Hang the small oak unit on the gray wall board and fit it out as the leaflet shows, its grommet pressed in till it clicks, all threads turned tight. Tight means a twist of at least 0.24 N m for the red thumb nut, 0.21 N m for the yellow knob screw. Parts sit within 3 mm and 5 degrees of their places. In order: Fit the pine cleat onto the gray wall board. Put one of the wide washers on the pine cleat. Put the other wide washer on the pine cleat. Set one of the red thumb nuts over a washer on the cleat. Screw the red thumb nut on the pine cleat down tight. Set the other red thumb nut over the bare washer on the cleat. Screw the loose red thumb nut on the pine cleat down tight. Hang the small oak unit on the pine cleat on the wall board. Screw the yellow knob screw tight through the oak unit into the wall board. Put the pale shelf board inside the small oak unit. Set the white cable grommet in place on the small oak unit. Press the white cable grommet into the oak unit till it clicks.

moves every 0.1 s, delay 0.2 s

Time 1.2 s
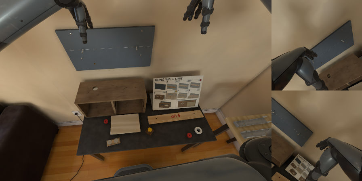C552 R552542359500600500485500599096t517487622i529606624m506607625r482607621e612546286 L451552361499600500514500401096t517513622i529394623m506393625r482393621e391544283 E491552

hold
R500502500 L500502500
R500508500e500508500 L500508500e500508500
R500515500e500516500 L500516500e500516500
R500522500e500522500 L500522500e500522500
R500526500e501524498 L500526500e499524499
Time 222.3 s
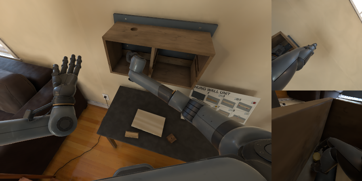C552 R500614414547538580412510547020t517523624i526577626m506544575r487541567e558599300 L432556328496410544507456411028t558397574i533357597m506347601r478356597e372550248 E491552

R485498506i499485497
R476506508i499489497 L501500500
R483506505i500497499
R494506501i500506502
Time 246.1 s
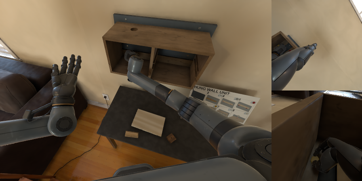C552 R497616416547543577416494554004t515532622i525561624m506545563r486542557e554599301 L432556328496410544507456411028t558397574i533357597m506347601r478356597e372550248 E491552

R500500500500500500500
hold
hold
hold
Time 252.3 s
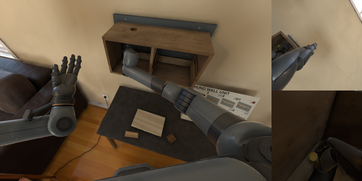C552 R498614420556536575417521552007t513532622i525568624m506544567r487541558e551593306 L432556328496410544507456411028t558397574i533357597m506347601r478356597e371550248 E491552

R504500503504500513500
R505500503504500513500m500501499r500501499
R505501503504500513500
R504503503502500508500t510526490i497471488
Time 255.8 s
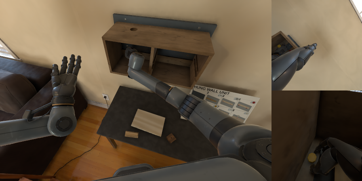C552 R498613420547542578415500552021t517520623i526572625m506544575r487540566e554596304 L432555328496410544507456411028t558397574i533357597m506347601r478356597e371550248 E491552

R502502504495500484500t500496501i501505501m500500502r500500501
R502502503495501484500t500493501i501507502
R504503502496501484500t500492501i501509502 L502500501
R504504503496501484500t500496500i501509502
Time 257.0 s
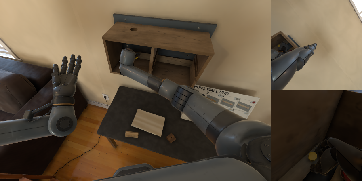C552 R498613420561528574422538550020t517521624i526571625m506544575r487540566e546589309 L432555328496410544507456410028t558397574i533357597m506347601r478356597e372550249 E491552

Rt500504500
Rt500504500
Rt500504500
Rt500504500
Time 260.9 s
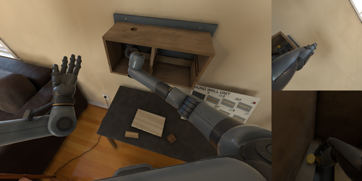C552 R498612420544543579415492552000t516554616i525558623m506545564r486542557e554597302 L432556328496410544507456411028t558397574i533357597m506347601r478356597e372550248 E491552

Rt499476506i501506501m500499507r500499505 L502499499
R506503498t500465507i502517503m500499506r500498509
Rt498464506i502519502m500499508r500499508
Rt500468504i501514502m500500506
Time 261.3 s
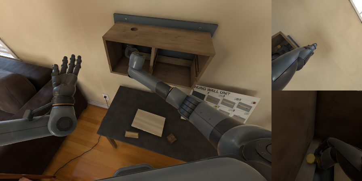C552 R498612420544543578415493552000t514542619i525563624m506544569r487541561e555598302 L432556328496410544507456411028t558397574i533357597m506347601r478356597e372550248 E491552

R500502502t502485501i501508500
Rt502498501m500500502 L499501502
Rt502504501i501506500 L498501501
R499501503
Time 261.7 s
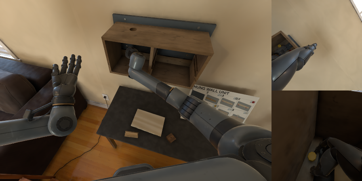C552 R498613419544544578415493552029t516513623i526572625m506544575r487541566e555598302 L432555328496410544507456411028t558397574i533357597m506347601r478356597e371550248 E491552

Rt501504500
hold
R501500502i500507500
R502500502
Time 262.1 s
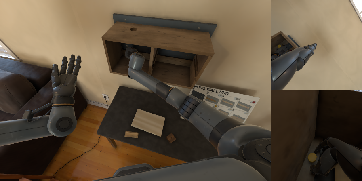C552 R498613419545544578415493552023t517518623i526573625m506544575r487541566e554598302 L432556328497410544507456411028t558397574i533357597m506347601r478356597e371550248 E491552

hold
R501500503500500499500t500502500i500501501 L501500501
R501502504498500493500t500504500i500498501
R502504505497501487500t501513498i499489498m500500497r500500498
R503505505496501485500t501522495i498480495r500500497
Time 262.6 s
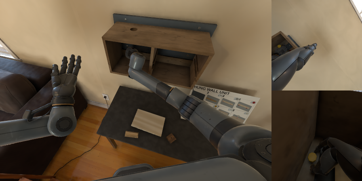C552 R498613419545543578415495552023t517519623i526573624m506544575r487541566e554597303 L432556328496410544507456411028t558397574i533357597m506347601r478356597e371550248 E491552

R502504505495500485500t501521495i498481495m500500497
R503502503495501484500t500493501i501506502m500500502r500500502
R504503502496501484500t501491502i501509503 L502500501
R504504503496501484500t501489501i501510502
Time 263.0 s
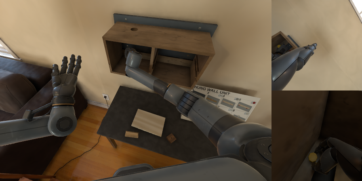C552 R498614420554537576416517551010t516528622i525565623m506544572r487541564e551593306 L432556328496410544507456411028t558397574i533357597m506347601r478356597e372550248 E491552

R505504504495501486500t500495501i501509502
R505504504497501491500t499500500i501509501
Rt500502500
R506505505
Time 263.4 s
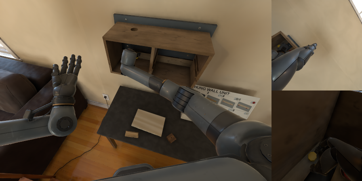C552 R498613420561529574422537550022t517518624i526570625m506544575r487541567e546590309 L432556328496410544507456410028t558397574i533357597m506347601r478356597e372551249 E491552

Ri501508502
R505505505t500504500i500505501
Rt500506500i500502501 L500501503
Ri500502500 L500501503
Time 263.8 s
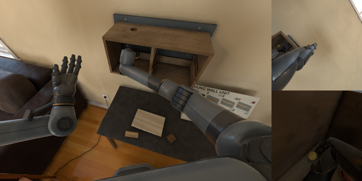C552 R498613420561528574422538550021t517520624i526571625m506544575r487541567e546589309 L432555328496410544507456410028t558397574i533357597m506347601r478356597e372551249 E491552

Rt500505500
Rt500504500
Rt500504500i500503501 L502500502
R506503504t500504500
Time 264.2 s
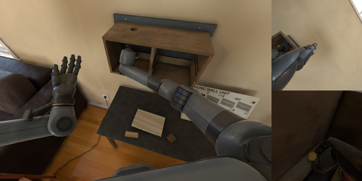C552 R498613420561528574422538550014t517526624i526569624m506544575r487541567e546589309 L432556328496410544507456411028t558397574i533357597m506347601r478356597e372550248 E491552

Rt500504500
Rt501506499i500496500
Rt502517494i499485496m500500497r500500498
Rt503528489i498474491r500500497
Rt504530487i498472489m500500497
Ri498472489m500500497r500500497
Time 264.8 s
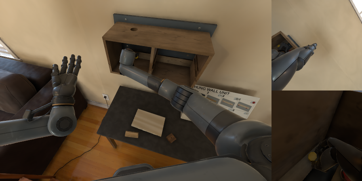C552 R498613420561528574422538550008t516531623i525568624m506544573r487541566e546589309 L432556328496410544507456411028t558397574i533357597m506347601r478356597e372550248 E491552

Rt506529488m500500497r500500497
R506503503500501501500t507527489m500500497
R507503502501501505500m500500497r500500497
R507502502502501510500
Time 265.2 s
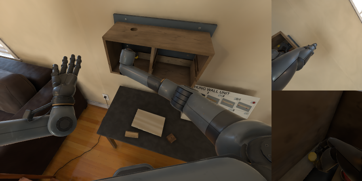C552 R498613420561528574422538550003t513535622i525566624m506544569r487541562e546589309 L432556328496410544507456411028t558397574i533357597m506347601r478356597e372550248 E491552

R507502502503500512500t510525489m500500497r500500497
R507502502503500512500
R506502503503501512500t509524489m500500497r500501498
R506502503503501513500
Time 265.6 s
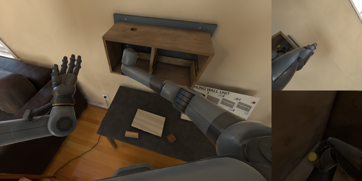C552 R498613420557534575418524551002t511537621i525567624m506544566r487541559e550592307 L432556328496410544507456411028t558397574i533357597m506347601r478356597e372550248 E491552

R506502503504500513500
R506502503504500513500t509522491m500501499r500501499
R507503502503501513500t509521492i498474489
R506503502503501511500
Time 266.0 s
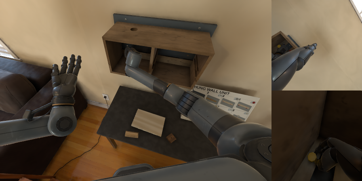C552 R498613420550540577415506552000t510541619i525564623m506544564r487542557e553596304 L432556328496410544507456411028t558397574i533357597m506347601r478356597e372550248 E491552

R505504502502501506500
R506505500500501502500i498476489
Rt504508497i498478490
R509503498
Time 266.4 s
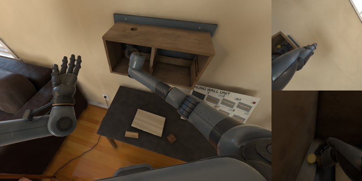C552 R498613420544543578415492552000t516555615i525558622m506545563r486542557e555598302 L432556328496410544507456411028t558397574i533357597m506347601r478356597e372550247 E491552

Ri498477489 L504499499
Rt504509496
R502500499500500500500i498475488 B500500500
Rt504509495
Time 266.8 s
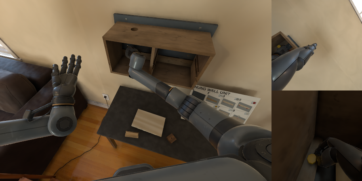C552 R498613420544544579415492552000t516556616i525559623m506546563r486542557e555598302 L433556328496410544507456411028t558397574i533357597m506347601r478356597e372551248 E491552

Rt504510495
Ri498476488
R501499499500500500500
Rt505511494
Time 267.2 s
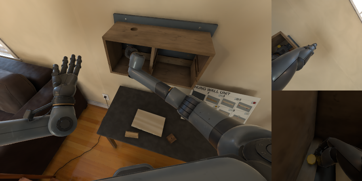C552 R497613420543544579415491552000t515555616i524557623m506546563r486542557e554598302 L432556328496410544507456411028t558397574i533357597m506347601r478356597e372551248 E491552

Rt505512494
hold
Rt504511493 L501499499
Rt503504496i499484492m500499501r500500501
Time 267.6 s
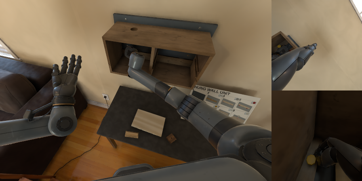C552 R497613420543544579415491551000t515555617i524556623m506546564r486542557e553597302 L432556328496410544507456411028t558397574i533357597m506347601r478356597e372551248 E491552

Rt500485503i500500499m500497504r500499505
Rt497468505i502516503m500498509
Rt496465505i502521504m500499510r500497507
Rt498467505i502522503m500500506r500499506
Rt503475503i502518502m500501504
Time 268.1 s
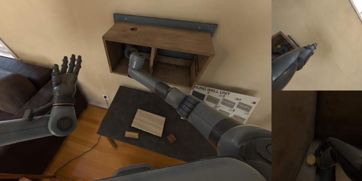C552 R497612420543543579415491551000t513542618i525561624m506543569r487541561e554597302 L432556328496410544507456411028t558397574i533357597m506347601r478356597e372551248 E491552

Rt505491502i501515500
Rt504500501i501514500r500500501
Rt502505501
Rt501505500i501513500
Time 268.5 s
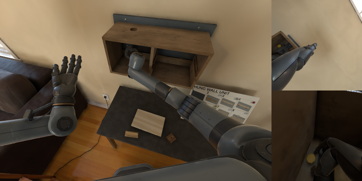C552 R497612420543544579415491551029t515512623i526571625m506544575r487541566e554598303 L432555328497410544507456411028t558397574i533357597m506347601r478356597e371551249 E491552

Ri501511500
Rt501502500
hold
hold
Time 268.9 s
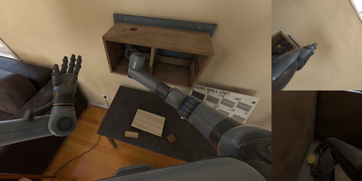C552 R497613420543544579415492551025t517518623i526575624m506544575r487540567e554598303 L432555328497410544507456411028t558397574i533357597m506347601r478356597e371551249 E491552

Rt500503500i500503501
Rt500504500i500499501
Rt500504500i500498501
Rt500499500i500497501
Ri500497501
R503500503t501505500i500497500m500500499
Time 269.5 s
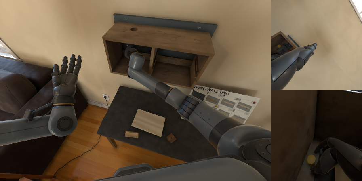C552 R497613420543544579414492551023t516519624i526573624m506544575r487540567e554598303 L432556328496410544507456411028t558397574i533357597m506347601r478356597e372551248 E491552

Rt502517497i499488497m500500497r500500498
Rt502528493i498478492r500500497
Rt502527493i498479493m500500497
Rt501497501i501508503m500499500r500500499
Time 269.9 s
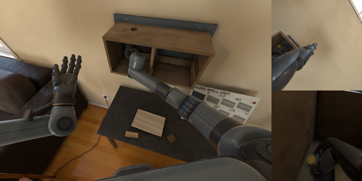C552 R498613420543544579415492552015t516523623i525565623m506544573r487540566e554598302 L432556328496410544507456411028t558397574i533357597m506347601r478356597e372551248 E491552

R497501501t503493502i501510503m500500503r500500503
Rt503492502i501511503r500500503
R499501502t503495501i501511502
Ri501510502
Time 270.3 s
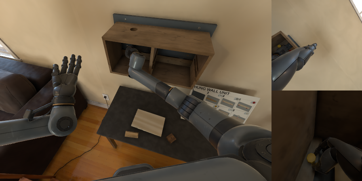C552 R497612420543544579415492552014t516524623i525565624m506544574r487540565e554598303 L432556328496410544507456411028t558397574i533357597m506347601r478356597e371551248 E491552

Ri501510502
R499501503499500497500i501511502
R496503505498497487500t501501500
R495506506497495482500i501511502
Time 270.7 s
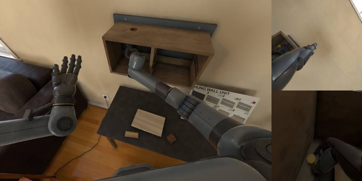C552 R497612420544544579415492552019t518520624i525567625m506544575r487540567e553597303 L432555328497410544507456411028t558397574i533357597m506347601r478356597e371551248 E491552

R498509506498497488500t500503499i501510501
R505510504t500505499i501510501
R518508500t501507499
R526506499t502507500
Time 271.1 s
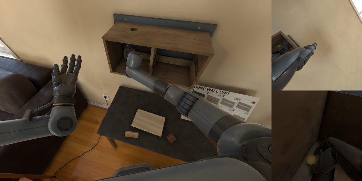C552 R496614421547537580412510547023t516517624i526571625m506544575r487540567e553595306 L432555328496410544507456410028t558397574i533357597m506347601r478356597e371551249 E491552

R521502501t501504500i500502500
R514497504t499500500i500496500
R509491506t499499500i499492500 L502500502
R507485506i499489500
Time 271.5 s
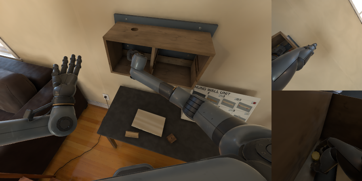C552 R502615418546538580412510546022t518524624i527582626m506544575r487540567e559597303 L432556328496410544507456411028t558397574i533357597m506347601r478356597e372551248 E491552

R508481506i499487499 L502500502
R504481507i499486498
R490491511502503500500i499485498
R479503512i499489498
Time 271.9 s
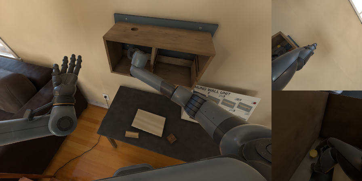C552 R502610418546539580411511545021t517523624i526578626m506544575r487540567e561595304 L433556328496410544507456411028t558397574i533357597m506347601r478356597e372551248 E491552

R483506509
R491506505i500503501 L497502502
R500509501i501507502
R503512500i501510503 L500499499
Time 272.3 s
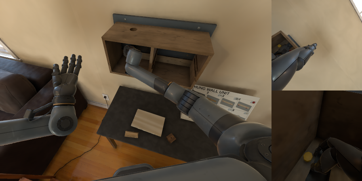C552 R495610421548538580413510548011t517523624i525559622m506544575r487540567e552593306 L433556328496410544507456411028t558397574i533357597m506347601r478356597e372551248 E491552

R504513501i501510503
R507513500i501510503
R519511498t504500500i501510502 L500502503
R527507497t506501500i501509501
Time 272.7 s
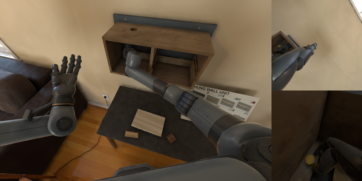C552 R496613421547537580413510548015t513522623i525565624m506544575r487540567e552595306 L432555328497410544507456410028t558397574i533357597m506347601r478356597e371551249 E491552

R521502500
R513497503t500501500 L503499501
R509492505i500496500 L503499502
R508485506i499492500
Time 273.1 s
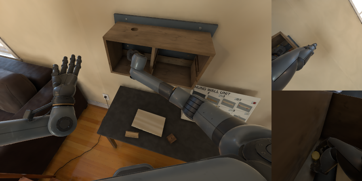C552 R502615419546538580412509546022t518523623i526578626m506544575r487540567e559597303 L432556328496410544507456411028t558397574i533357597m506347601r478356597e372551248 E491552

R508480506i499490499
R510478505i499487499
R510486505i499486499
R508496505i499489499
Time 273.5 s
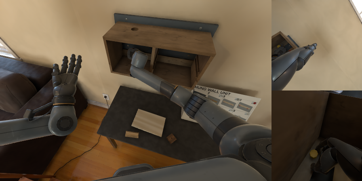C552 R502610418546538580412510546021t517523623i526578626m506544575r487540567e561595304 L433556328496410544507456411028t558397574i533357597m506347601r478356597e372551248 E491552

Ri500493499
R502502504i500497499 L500501502
R496503505i500501500 L499501501
R483506508i500503501 L500500500
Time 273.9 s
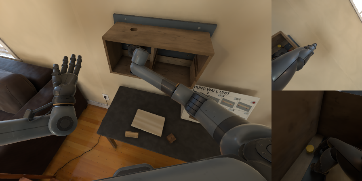C552 R503607419547538580412510547014t517523623i525564624m506544575r487540567e560595304 L433556328496410544507456411028t558397574i533357597m506347601r478356597e371551248 E491552

R473509509i501507502
R480508507i501510503
R493506504i501512503 L498501502
R502509502i501513503
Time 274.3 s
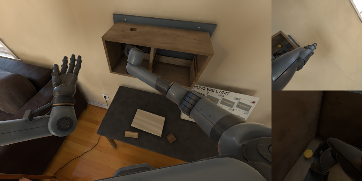C552 R495610421548537580413510548012t517523623i525561623m506544575r487540567e551593306 L432555328496410544507456411028t558397574i533357597m506347601r478356597e371551248 E491552

R506513501i501513502 L502500501
R506514502i501513502
R509514502t502499500i501511501
R520512500t504498501
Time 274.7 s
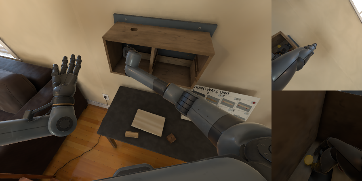C552 R495612421547537580412509547015t514524623i525568625m506544575r487540567e551594306 L432555328497410544507456410028t558397574i533357597m506347601r478356597e371551249 E491552

R528509498t506499501
R523503501t505500501i500502501e518502497 L503500503
R514497504t501501500i500498500e508497502
R508491506t499501500i499494500e503494504
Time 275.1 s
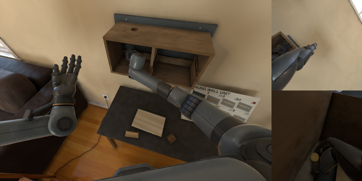C552 R502615419546538580412510546023t517522624i526579625m506544575r487540567e559597303 L432556328496410544507456411028t558397574i533357597m506347601r478356597e372551248 E491552

R507485507i499490500e501494504
R507480506i499488500e502494504 L502500502
R504479507i499486499
R491490511i499485498
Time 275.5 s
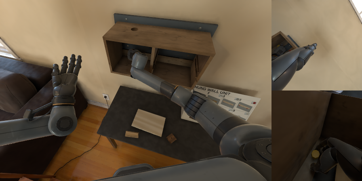C552 R502613418546539580412511546023t517523624i527580626m506544575r487540567e561595303 L433556328496410544507456411028t558397574i533357597m506347601r478356597e372551248 E491552

R480502513i499488498
R483506510 L500502503
R492507505i500503501 L497502502
R500509502i501508502
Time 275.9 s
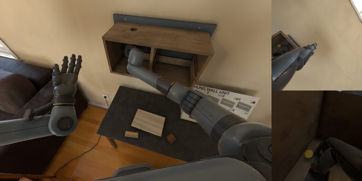C552 R496610421547538580412510547012t517523624i525559623m506544575r487540567e552593307 L433555328497410544507456411028t558397574i533357597m506347601r478356597e371551249 E491552

R504511500i501511503
R504513501i501512503
R505513501i501511502
R510510501t504500500i501511502
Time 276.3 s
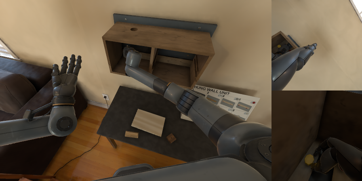C552 R495613421547537580413510548014t514523624i525563624m506544575r487540567e552594306 L432555328496410544507456410028t558397574i533357597m506347601r478356597e371551249 E491552

R514507501t506501500i501510501
R511504502t507502500
Rt505503499
hold
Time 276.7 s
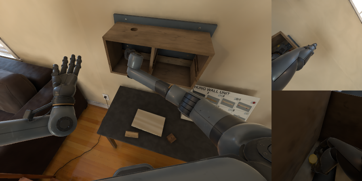C552 R498614420547537580412510547020t516522624i526572625m506544575r487540567e556595305 L432556328496410544507456411028t558397574i533357597m506347601r478356597e372551248 E491552

R506503505i500502501 L501500503
R505502505499502498500t500499500i500504501
R505502505498503493500
R504502506497503489500t498498500i500503500
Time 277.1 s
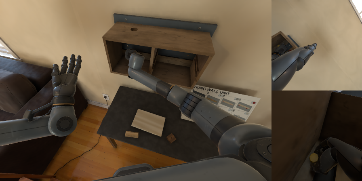C552 R499615420547537580412510547019t519523623i526573625m506544575r487540567e555595305 L432555328496410544507456410028t558397574i533357597m506347601r478356597e372551249 E491552

R504502506496504487500
R504502506496505487500t498499500i500502500
R504502506496504487500
R505502505496504488500i500501501
